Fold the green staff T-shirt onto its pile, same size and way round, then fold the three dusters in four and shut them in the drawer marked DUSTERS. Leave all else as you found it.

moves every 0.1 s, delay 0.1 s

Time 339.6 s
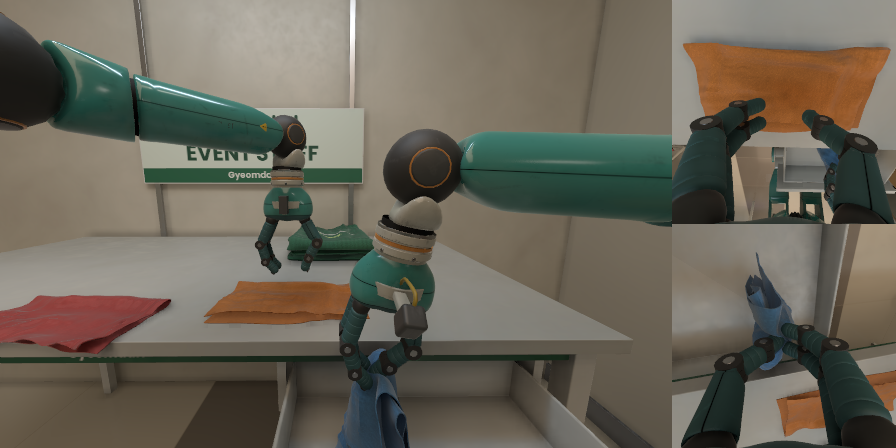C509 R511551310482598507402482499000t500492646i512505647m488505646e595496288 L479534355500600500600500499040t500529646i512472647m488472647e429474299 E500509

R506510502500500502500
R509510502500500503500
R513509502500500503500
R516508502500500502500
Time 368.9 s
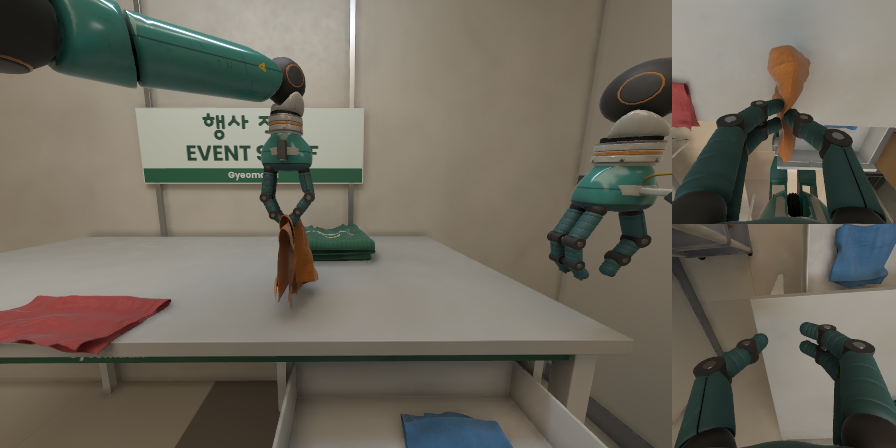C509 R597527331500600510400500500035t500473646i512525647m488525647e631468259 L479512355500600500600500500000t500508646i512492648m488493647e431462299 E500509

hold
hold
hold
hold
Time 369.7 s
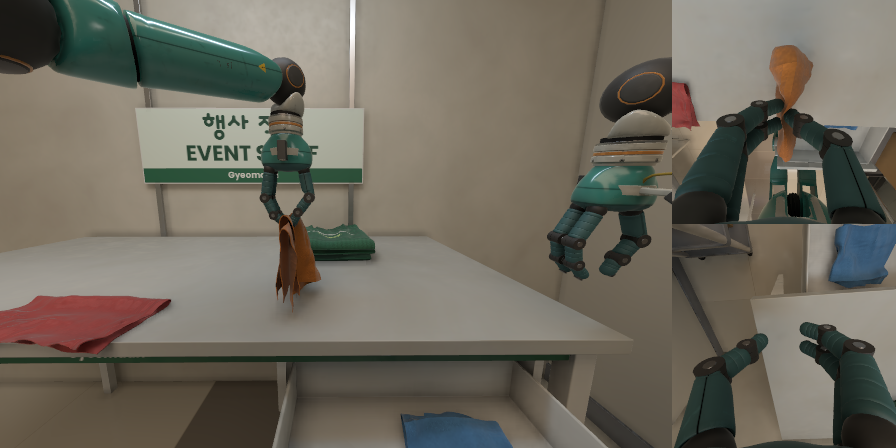C509 R597527331500600510400500500035t500473646i512525647m488525647e631468259 L479512355500600500600500500000t500508646i512492648m488493647e431462299 E500509

hold
hold
hold
hold
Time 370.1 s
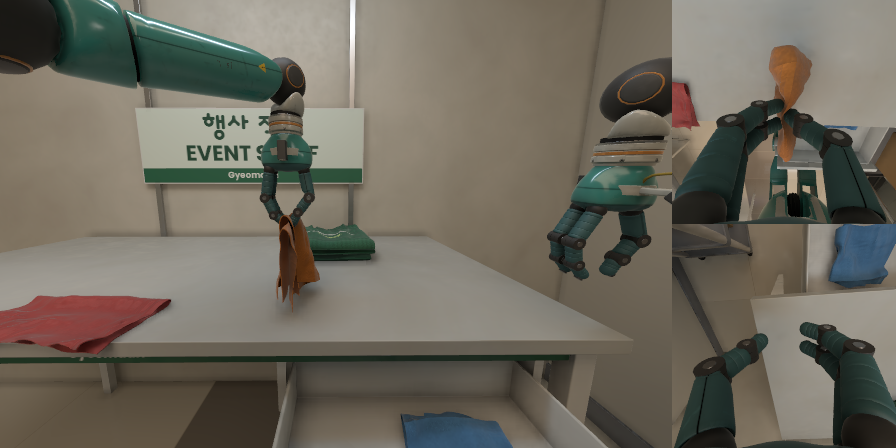C509 R597527331500600510400500500035t500473646i512525647m488525647e631468259 L479512355500600500600500500000t500508646i512492648m488493647e431462299 E500509

hold
hold
hold
hold
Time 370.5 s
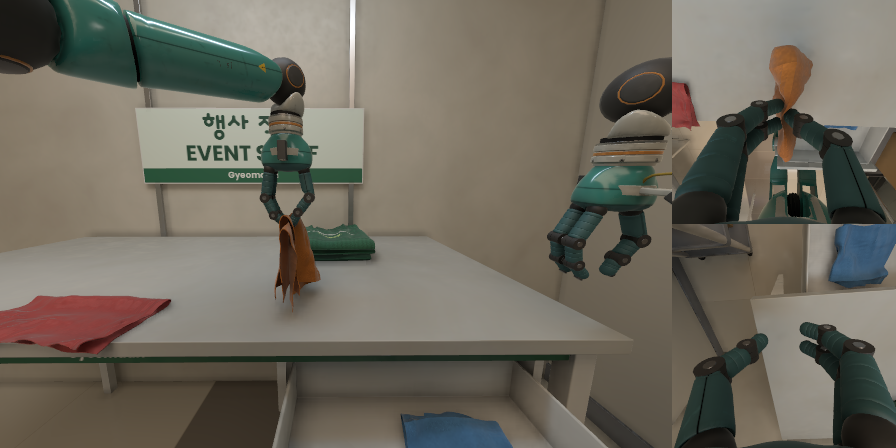C509 R597527331500600510400500500035t500473646i512525647m488525647e631468259 L479512355500600500600500500000t500508646i512492648m488493647e431462299 E500509

hold
hold
hold
hold
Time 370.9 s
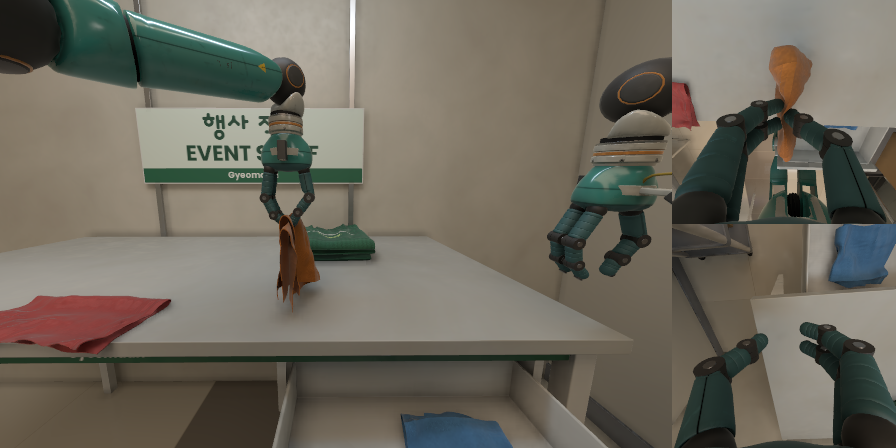C509 R597527331500600510400500500035t500473646i512525647m488525647e631468259 L479512355500600500600500500000t500508646i512492648m488493647e431462299 E500509

L502499498
L505499496
L507498493
L508498491
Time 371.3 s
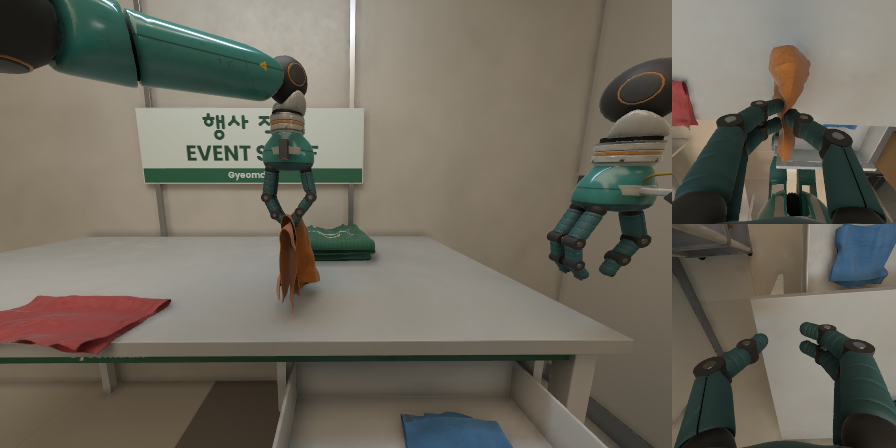C509 R597527331500600510400500500035t500473646i512525647m488525647e631468259 L481511353500600500600500500000t500508646i512492648m488493647e431462299 E500509

L510498490
L513498488
L515497485
L516497484
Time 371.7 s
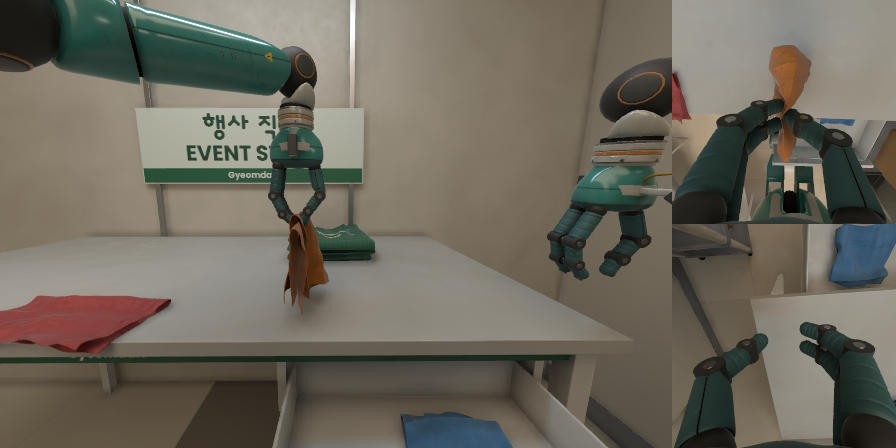C509 R597527331500600510400500500035t500473646i512525647m488525647e631468259 L486510348499600500600501500000t500508646i512492648m488493647e431462299 E500509

L518497483
L520498481
L522498479
L524499478500500499500
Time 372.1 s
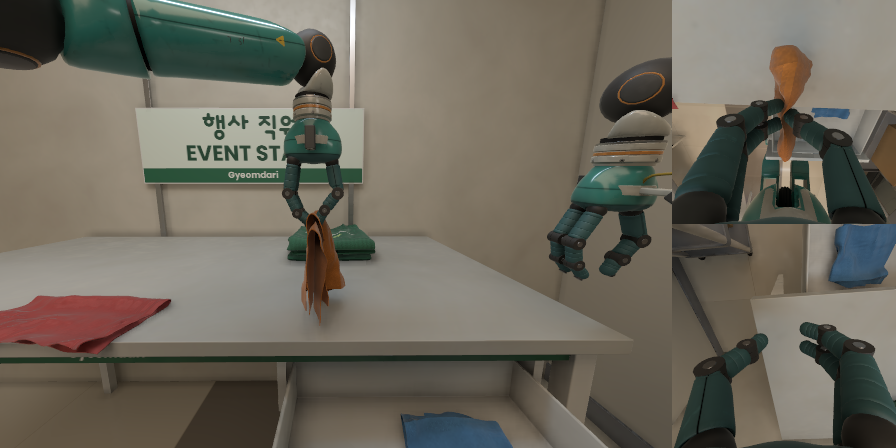C509 R597527331500600510400500500035t500473646i512525647m488525647e631468259 L494510340499600500600501500000t500508646i512492648m488493647e433461299 E500509

L525499478
L525500479
L525500479
L525501479500500499500
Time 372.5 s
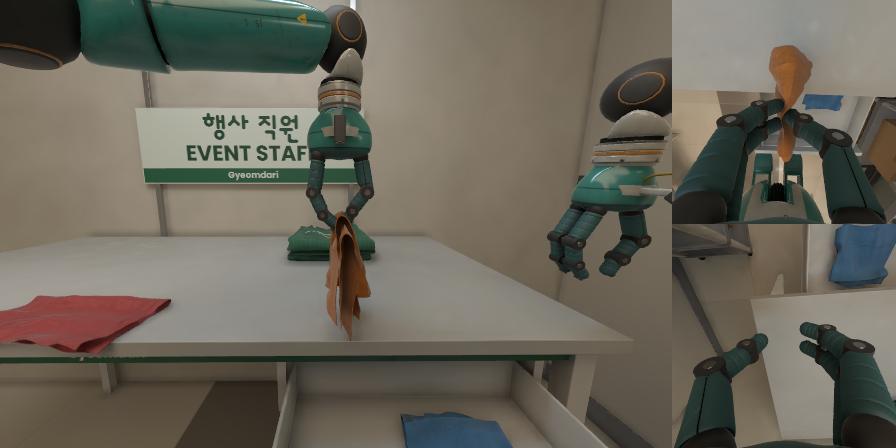C509 R597527331500600510400500500035t500473646i512525647m488525647e631468259 L505509331500600500600500500000t500508646i512492648m488493647e438461300 E500509

L526501479
L526501479
L526502479499500499500
L526502480
